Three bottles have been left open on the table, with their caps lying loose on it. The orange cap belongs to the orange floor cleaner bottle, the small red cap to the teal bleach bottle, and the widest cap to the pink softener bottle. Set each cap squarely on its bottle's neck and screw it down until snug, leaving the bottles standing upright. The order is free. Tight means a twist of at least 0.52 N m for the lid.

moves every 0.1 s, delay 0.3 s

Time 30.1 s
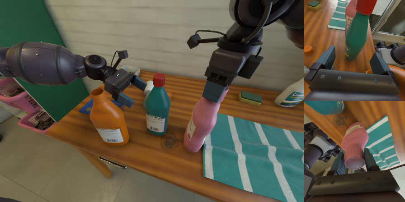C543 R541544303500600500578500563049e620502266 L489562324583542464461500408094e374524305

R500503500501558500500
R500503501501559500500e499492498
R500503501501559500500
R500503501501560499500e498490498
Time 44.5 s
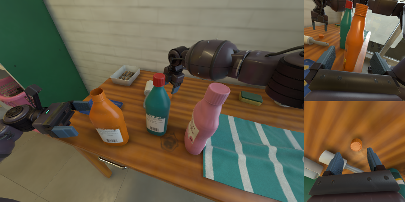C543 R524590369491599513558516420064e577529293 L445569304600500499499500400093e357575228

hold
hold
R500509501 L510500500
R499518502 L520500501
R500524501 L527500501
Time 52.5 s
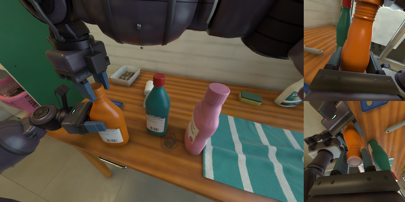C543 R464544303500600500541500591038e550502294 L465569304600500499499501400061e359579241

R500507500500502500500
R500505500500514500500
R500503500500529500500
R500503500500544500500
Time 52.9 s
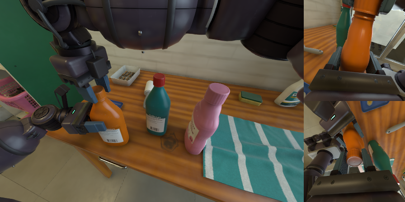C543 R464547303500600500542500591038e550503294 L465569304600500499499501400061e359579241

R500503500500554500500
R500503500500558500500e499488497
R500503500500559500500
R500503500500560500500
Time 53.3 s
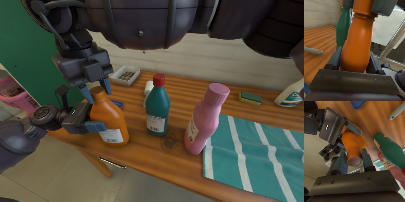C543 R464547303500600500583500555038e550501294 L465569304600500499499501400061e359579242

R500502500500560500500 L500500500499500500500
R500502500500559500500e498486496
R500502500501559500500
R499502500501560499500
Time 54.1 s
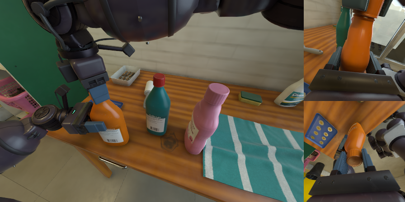C543 R464547303500600500547500412038e549491291 L465569304600500498498501400061e359579242

R500501500500560500500
R500501501500559500500e494481491
R499501500500559499500
R499500500500559499500
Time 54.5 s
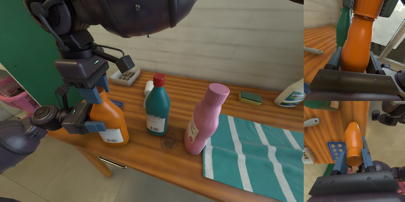C543 R464547303500600500466500406038e548484288 L465569304600500498498501400061e359579242

R500500500501559500500
R500500500501559500500
R499500500500558500500
R499500501500552500500e496494496
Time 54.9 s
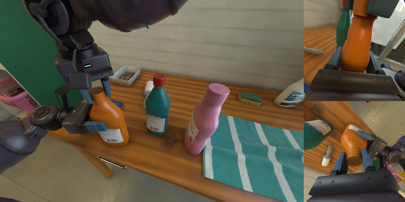C543 R464548303499600500404499472038e545477284 L465569304600500498498501400061e359579242

R500500501500544500500e505511507
R501500501500535500500e508517511
R501500501501527500500e506515509
R500500500500520499500
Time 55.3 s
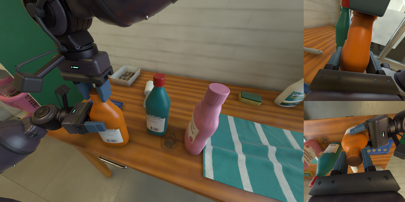C543 R463547303499600500408500538038e544474283 L465569303600500496496500400061e359579242

R500500501500515500500e501504502
R500500501500511500500
hold
hold
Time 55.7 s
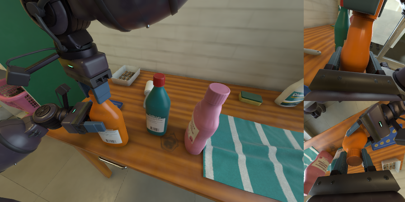C543 R463547303500600500417500555039e546479285 L465569303600499494494500400061e359579243

R500500500500505500500
hold
hold
R500500500500512500500
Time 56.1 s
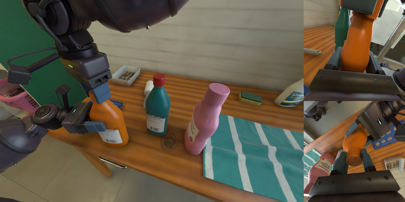C543 R464548303500600500419500559039e546479285 L465569303600499495495500400061e359579242

R500500500500519500500
R500500500500517500500
hold
hold
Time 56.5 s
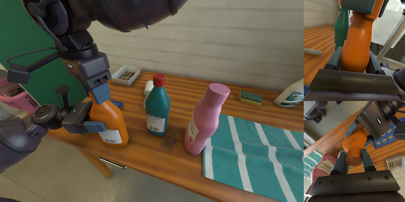C543 R464548303500600500425500566039e545478285 L465569303600500494494500400061e359579243

R500500501500504500500
hold
hold
R500500500500512500500e503507504
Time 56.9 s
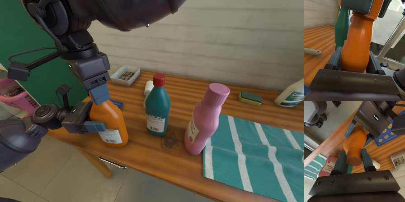C543 R464548303500600500429500570038e545478285 L465569304600500495495500400061e359579243

R500500500500518500500e504509505
R501500501500517500500
hold
hold
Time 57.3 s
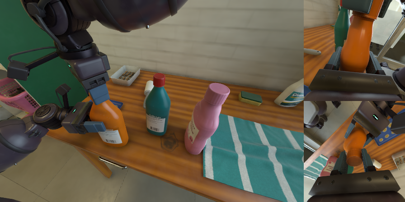C543 R463547303500600500436500577039e546480286 L465568303600500495495500400061e359579243

hold
R501500501500512500500
R500500501500518500500
R500500501501516500500
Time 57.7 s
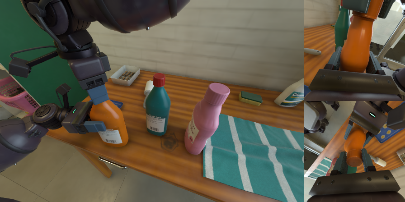C543 R463547303500600500440500580039e546480286 L465569303600500495495500400061e359579243

hold
hold
hold
R500500500500511501500
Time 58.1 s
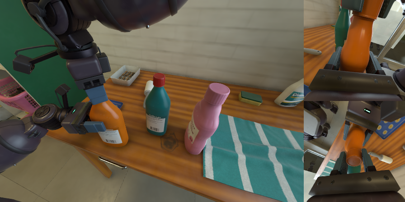C543 R464547303500600500452500588039e546479285 L465569303600499495495500400061e359579242

R500500500500517501500
R500500501501516500500
R500500501501511500500
hold
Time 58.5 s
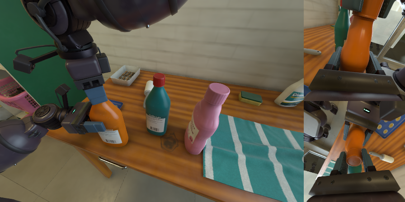C543 R464547303500600500459500591039e546478285 L465569303600500494494500400061e359579243

hold
R500500501500511500500
R500500500500517500500
R500500501501515500500
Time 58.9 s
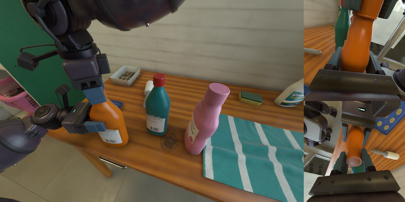C543 R464547303500600500465500594038e545477284 L465569303600500496496500400061e359579243

hold
hold
R501500501501513501500
R501500501501519501500
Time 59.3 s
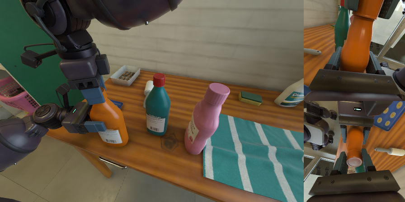C543 R463547303500600500477500597038e544476284 L465569303600500495495500400061e359579243

R501500501501517500500
hold
hold
hold
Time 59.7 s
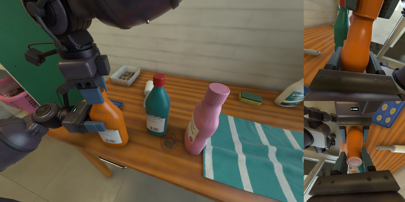C543 R463547303500600500489500599039e544475283 L465569303600500493493501400061e359579244

R500500501500500500525
hold
hold
hold
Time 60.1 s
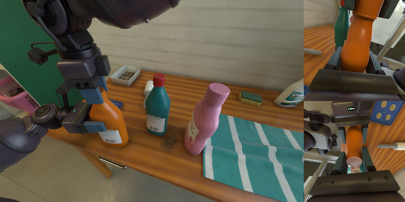C543 R464547303500600499489501599039e544475283 L465569304600500497497500400061e359579243

hold
R500500500501501500500
R500500500501488500500
R500500500500466500500
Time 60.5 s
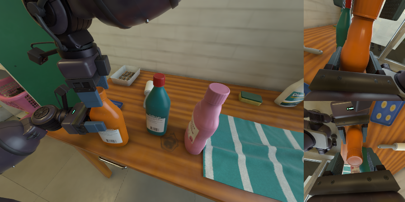C543 R464547303500600500491500600064e544475283 L465569304600499499499500400061e359579241

R500500500499448500500
R500500500499442500500
R500500500500442500500
R500501500500442500500
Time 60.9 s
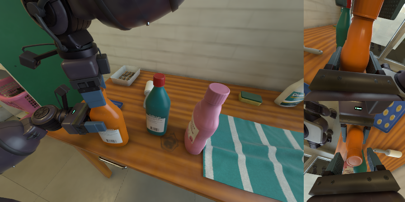C543 R464547303500600500452500588064e546479285 L465569304600499498498500400061e359579241

R500501500500441500500
R500501500500441500500
R500500500500454500500
R500500500500476500500
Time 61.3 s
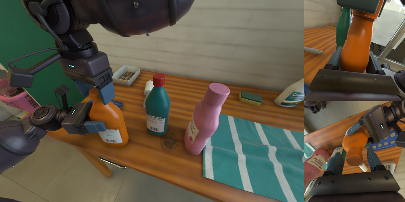C543 R464547303500600500401500513064e548487289 L465569304600499498498500400061e359579241

hold
hold
R500500500500500500460
R500500500500500500460
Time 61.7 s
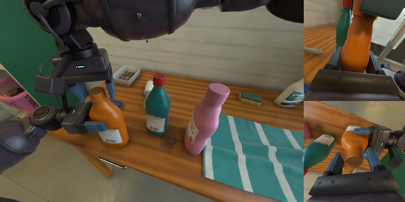C543 R464547303500600500402500482064e549490290 L465569304600499498498500400061e359579241

R499500500500500500460
hold
R500500500500500500460
R500500500500500500461
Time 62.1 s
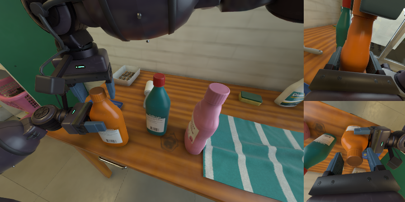C543 R463547303500600500402500482043e549490290 L465569304600499498498500400061e359579241

hold
R500500500
hold
hold
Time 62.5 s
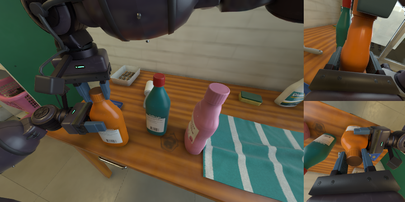C543 R463547303500600500402500482038e549490290 L465569304600500498498500400061e359579241

hold
hold
R500500500500508500500
R500500500500515500500
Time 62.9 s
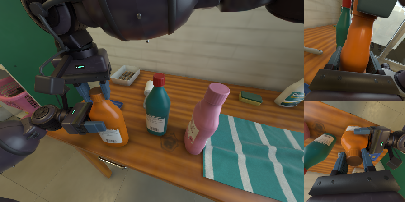C543 R464547303500600500402500482038e549490290 L465569304600500498498500400061e359579241

R500500501500514500500
hold
hold
R500500501500504499526 L500500501500496500533
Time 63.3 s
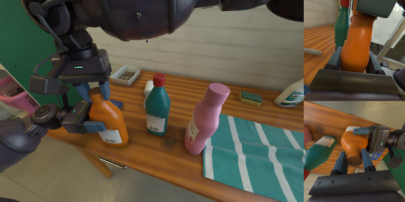C543 R463547303499600500400499492038e549490290 L465569304600500495495500400061e359579243

hold
hold
hold
hold
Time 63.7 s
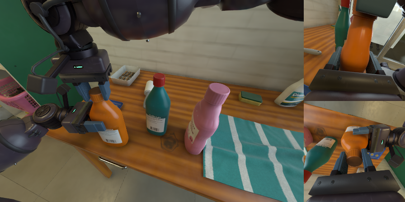C543 R463547303500600500400499493038e549490290 L465569304600500496496500400069e359579243

hold
L500500500
hold
R500498500 L498500500
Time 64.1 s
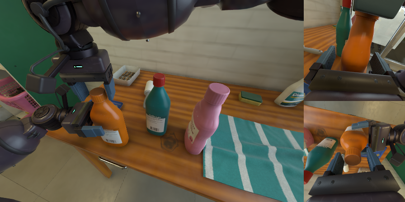C543 R463547303500600500400500495064e549489290 L465569304600500498498500400094e359579242

R500490500 L486500500e497495490
R500480499 L471500500e495493479
R500468499 L458500499e495493471
R500462500 L454501499e496494470
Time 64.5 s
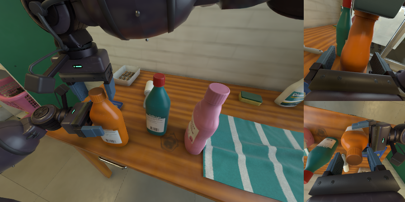C543 R463546303500600500400500496064e549489290 L463569304600500498498500400094e358578240

R501461501 L463501501
R500466500 L477500500
R500476499e499486493 L490499500
R500487500
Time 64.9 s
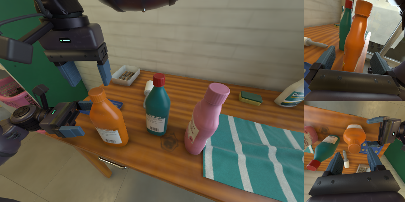C543 R464530303500600500400500496064e549482287 L445569304600500499499500400094e357575229

R500494501
hold
L500500500
hold
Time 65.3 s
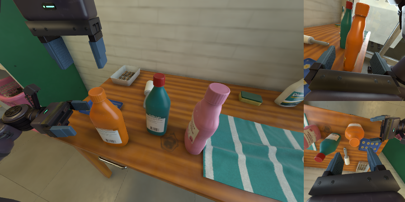C543 R464524303500600500400500496064e549478285 L444569304600500498498500400094e357575228

hold
hold
hold
hold
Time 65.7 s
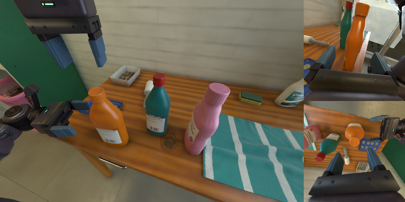C543 R464524303500600500400500496064e549478285 L444569304600500498498500400094e357575228

hold
hold
hold
hold
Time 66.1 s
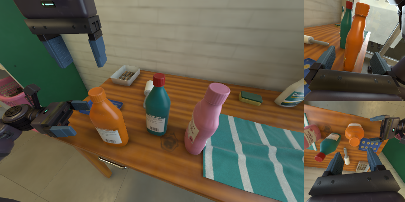C543 R464524303500600500400500496064e549478285 L444569304600500498498500400094e357575228

hold
hold
hold
hold
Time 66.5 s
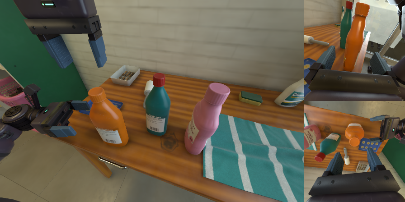C543 R464524303500600500400500496064e549478285 L444569304600500498498500400094e357575228

hold
hold
hold
hold
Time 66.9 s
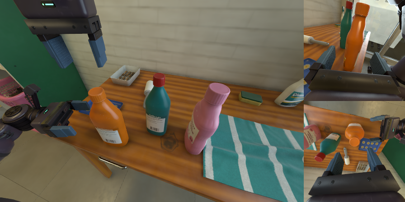C543 R464524303500600500400500496064e549478285 L444569304600500498498500400094e357575228

done
